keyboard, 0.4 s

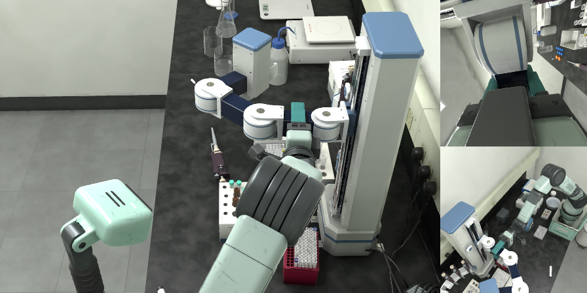R 153 829 994, 8 0 100, 0 100 0, 51. Camera 2138, -1 68 74, 100 2 0

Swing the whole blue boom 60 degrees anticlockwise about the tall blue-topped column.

> a4 s14 q13 x10
